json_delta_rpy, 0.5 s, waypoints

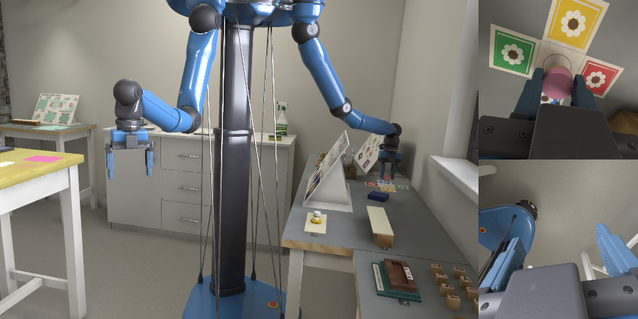R 359 -531 1038, 0 0 -100, 0 -100 0, 94. L 139 711 868, 0 -1 -100, -52 -86 0, 38. Base. Camera 1399 -685 1318, -88 42 -22, 42 91 4

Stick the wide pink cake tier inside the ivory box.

{"right": {"position": {"x": 0.2, "y": -0.4, "z": -0.4}}, "left": {"position": {"x": 2.1, "y": 0.2, "z": -22.4}, "rotation": {"roll": 0.1, "pitch": 0.1, "yaw": 0.0}, "grip": 0.40}}
